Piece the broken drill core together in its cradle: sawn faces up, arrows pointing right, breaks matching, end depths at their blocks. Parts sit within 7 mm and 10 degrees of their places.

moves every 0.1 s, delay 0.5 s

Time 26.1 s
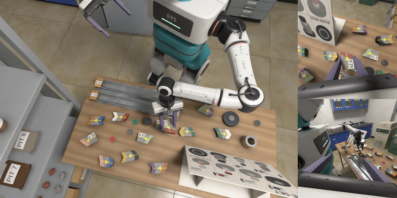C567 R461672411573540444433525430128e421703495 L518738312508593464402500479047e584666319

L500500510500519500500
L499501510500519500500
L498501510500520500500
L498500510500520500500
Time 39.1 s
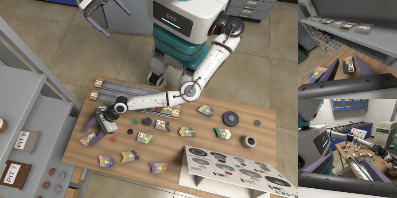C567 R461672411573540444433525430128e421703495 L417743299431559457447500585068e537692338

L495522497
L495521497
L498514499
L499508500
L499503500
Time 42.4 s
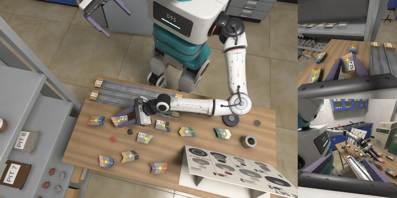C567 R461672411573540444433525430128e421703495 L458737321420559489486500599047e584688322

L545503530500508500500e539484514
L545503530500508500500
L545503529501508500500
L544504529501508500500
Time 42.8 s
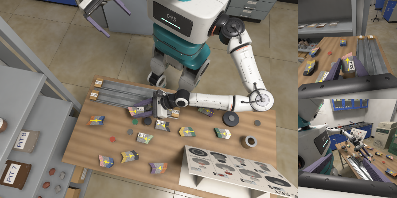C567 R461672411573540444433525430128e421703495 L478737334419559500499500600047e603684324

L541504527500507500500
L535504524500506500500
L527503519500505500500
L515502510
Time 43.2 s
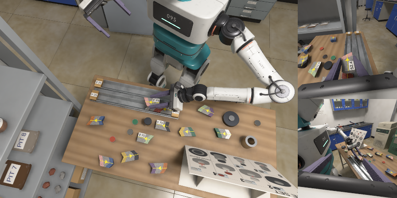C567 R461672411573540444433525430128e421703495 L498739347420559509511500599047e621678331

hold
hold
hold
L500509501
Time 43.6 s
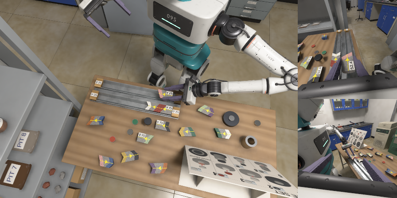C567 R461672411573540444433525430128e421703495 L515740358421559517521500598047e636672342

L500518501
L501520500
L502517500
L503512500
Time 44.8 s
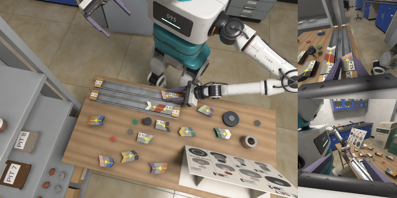C567 R461672411573540444433525430128e421703495 L518751360421559518522500598053e636674342

L500492500
L499483497
L496478486
L492477475500500499500
L488481465
L486488458500500499500
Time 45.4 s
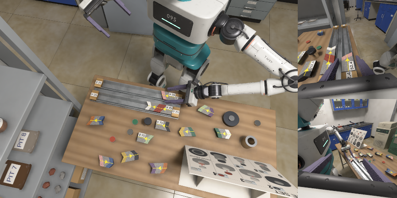C567 R461672411573540444433525430128e421703495 L518750360421559518522500598068e636674342

L486495455500500498500
L487500454
L488505453499499498500e481501484
L491510456499499498500
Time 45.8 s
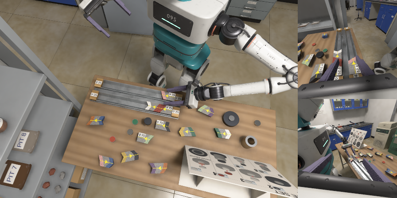C567 R461672411573540444433524430128e421703495 L515741352422560518522500598068e638671344

L499511466499500497500
L507511477499500495500
L507507488
L503502497499499499500
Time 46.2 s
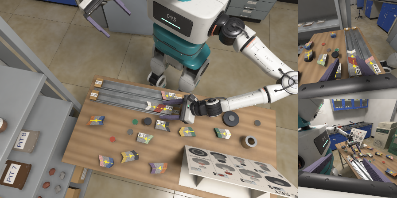C567 R461672411573540444433525430128e421703495 L510739332423561518522499597068e632673338

hold
L500500500
L499502500
L497511501
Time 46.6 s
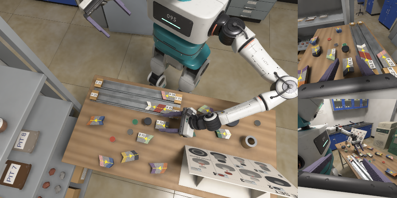C567 R461672411573540444433524430128e421703495 L510743318427566517522499597068e625674333

L495520501
L495520501
L497514501
L499508500
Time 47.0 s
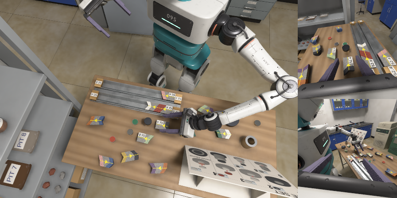C567 R461672411573540444433525430128e421703495 L510744318427566517522500598068e626674333

hold
hold
L500500500499500500467
hold
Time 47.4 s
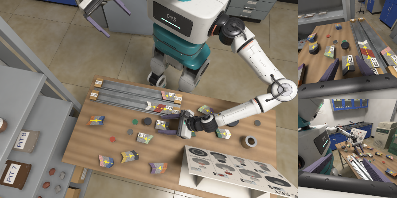C567 R461672411573540444433525430128e421703495 L508751319427566517522500598068e623676332

hold
hold
hold
hold
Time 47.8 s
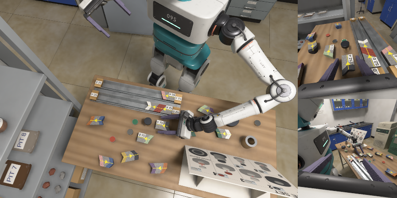C567 R461672411573540444433525430128e421703495 L508752319427566517522500598068e622677331

hold
hold
L500490500
L501478502
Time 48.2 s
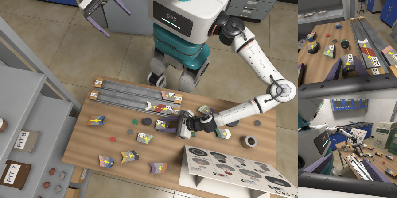C567 R461672411573540444433525430128e421703495 L508752319427566516522500598047e622677331

L506469511500499500500
L511466524501498500500
L510470537
L504477545500501501500
L487484545501506502500
L469489539502509502500e476502481
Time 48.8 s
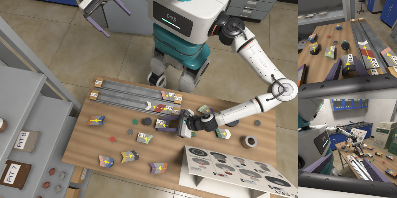C567 R461672411573540444433525430128e421703495 L509748319427566516522500598047e624675332

L456494529501510502500e458501471
L450496519500510502500
L448497513500508501500
L447499509500506500500
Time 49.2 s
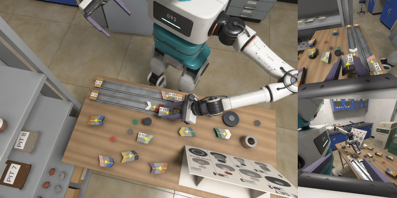C567 R461672411573540444433525430128e421703495 L512735334426566514520501598047e633671338

L446501506500504500500
L446503506500502500500
L446504506
L446506506499499500500e445499499
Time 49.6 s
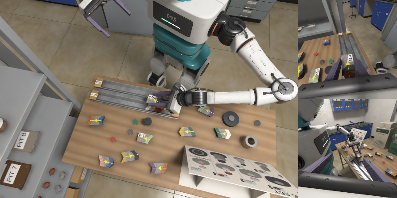C567 R461672411573540444433525430128e421703495 L494732347428564526534500594047e616671327

L447508507499496500500e443498504
L447508509499494499500e446498508
L449510511500491499500e447497512
L451511512500490500500e451496515
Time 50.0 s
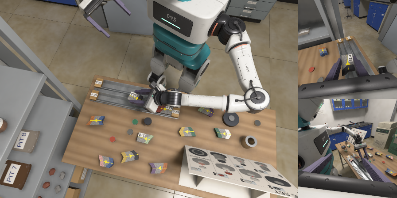C567 R461672411573540444433525430128e421703495 L471733351431564532541499591047e590674320

L459510512499490500500e459498516
L469508509499490500500e468503515
L483504504e483504509
L495502500e497502502
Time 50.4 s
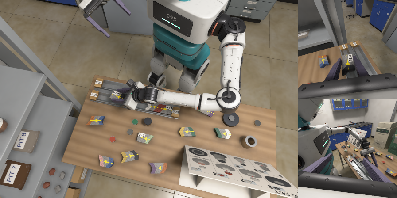C567 R461672411573540444433524430128e421703495 L447736354430566528537500593047e566674321

Le500502500
hold
hold
L500500500
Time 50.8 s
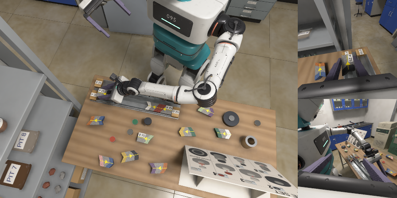C567 R461672411573540444433525430128e421703495 L428741360427566518524500597047e546673328

hold
L500504500
L501513501
L500518501
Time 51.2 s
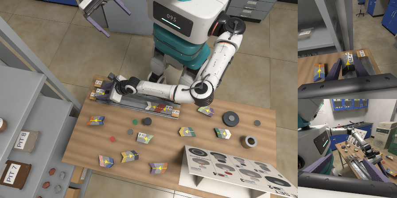C567 R461672411573540444433525430128e421703495 L427741360427566517522500598047e545674328

L498518500
L498515500e497506503
L499509500
L499503500500499500521
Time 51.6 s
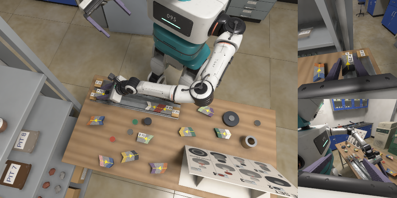C567 R461672411573540444433525430128e421703495 L427743360427566517522500598047e545675328

L500501500
hold
hold
hold
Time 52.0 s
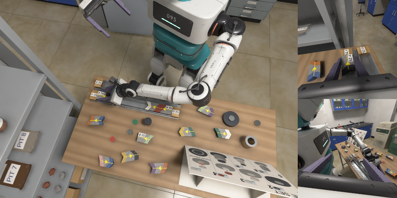C567 R461672411573540444433524430128e421703495 L427750360427566517522500598047e544679330

hold
hold
hold
L501491499
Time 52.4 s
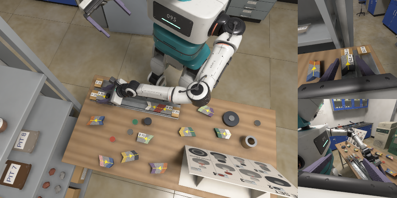C567 R461672411573540444433524430128e421703495 L426751360427566516521500598068e544680330

L502481496
L506477482
L512479466501501501500
L517484457501501501500
L520490452
L522494452
L526497453
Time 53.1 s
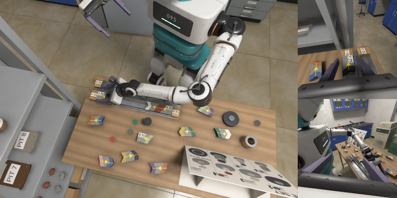C567 R461672411573540444433525430128e421703495 L427747359427566516521500598068e545678329

L530499455500501501500
L534501458
L538502463
L541503467
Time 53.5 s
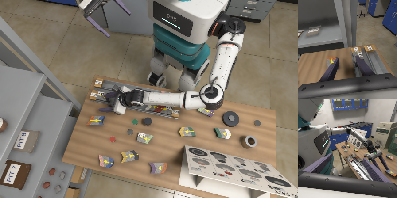C567 R461672411573540444433525430128e421703495 L434739341426565517522499598068e556675324

L544505471500500501500
L547506474
L548507477500501501500
L546507481e536501505
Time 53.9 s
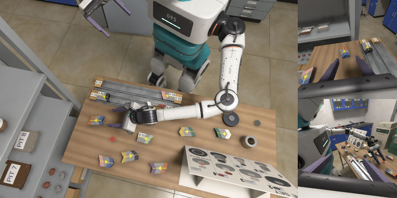C567 R461672411573540444433525430128e421703495 L448739322426565518523499597068e570680321

L540508485
L532507489
L518504494
hold
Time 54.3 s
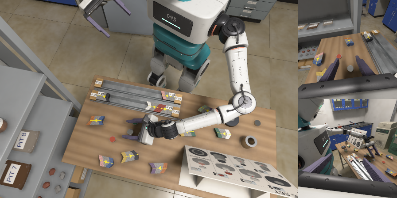C567 R461672411573540444433525430128e421703495 L468741309425564518523500597068e588683321

L500501500
hold
hold
hold
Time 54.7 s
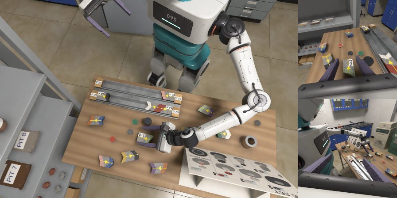C567 R461672411573540444433525430128e421703495 L486744302425563518523500597068e601684324

L497510501
L494519501
L495520501
L497514500
L498508501
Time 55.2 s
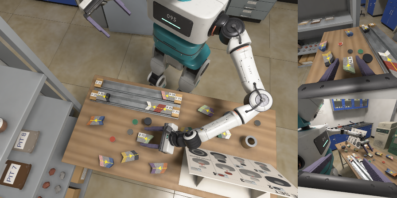C567 R461672411573540444433525430128e421703495 L487744301425563518523500597068e602684324

hold
hold
L501501499500500500467
hold
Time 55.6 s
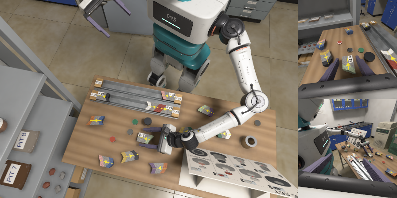C567 R461672411573540444433525430128e421703495 L485750302425564518524500597068e600687324

L500500500
hold
hold
hold
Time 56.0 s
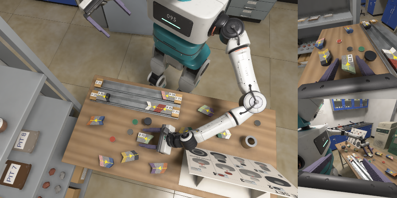C567 R461672411573540444433525430128e421703495 L485752302425563518524500597068e599689324

hold
hold
L500490500500500500490
L499478502
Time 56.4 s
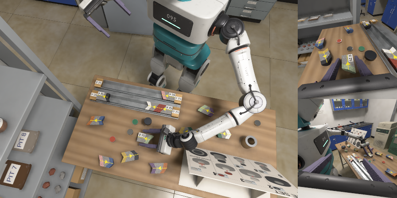C567 R461672411573540444433525430128e421703495 L485752302425563518524500597049e599689324

L493467510
L487463520
L481465529
L476471537
L472478542e484482494
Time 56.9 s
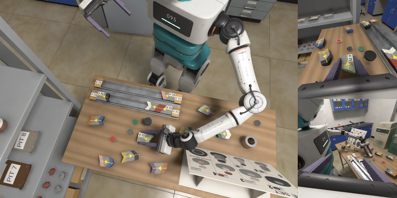C567 R461672411573540444433525430128e421703495 L485751302425563518523500597047e599688324

L471484544e479483494
L471489546e476487495
L471493546e473489496
L471496545501499500500e469491497
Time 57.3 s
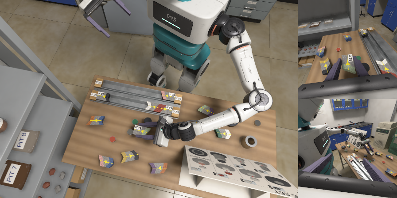C567 R461672411573540444433525430128e421703495 L480736310425564518523500597047e600681323

L470499545e465495499
L470503545e461501502
L470506545
L471510544
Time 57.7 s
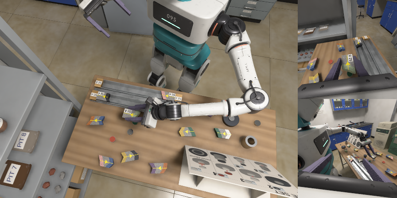C567 R461672411573540444433525430128e421703495 L467729329425564518523500597047e591674320

L471513543
L472516542
L473517540500499501500e462523518
L478517533
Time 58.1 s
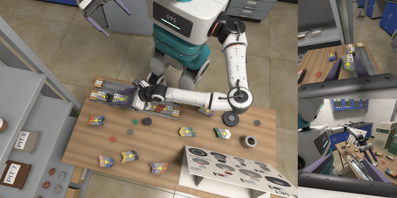C567 R461671411573540444433525430128e421703495 L453729349425564518523500597047e575671319

L483515525
L491509513
hold
hold
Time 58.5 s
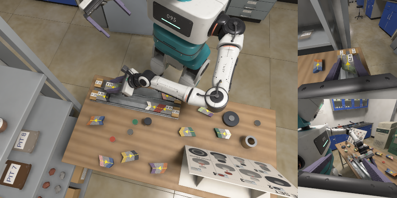C567 R461672411573540444433525430128e421703495 L440735368425564518523500597047e557680324

hold
hold
L500509500
L500517500
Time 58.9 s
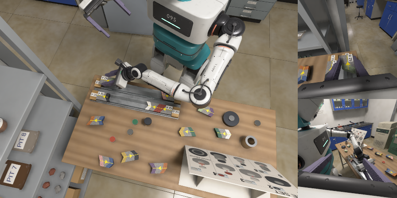C567 R461672411573540444433525430128e421703495 L432741379425563517522500598047e547687330

L499520500
L498517500
L499512501
L499507500500500500521
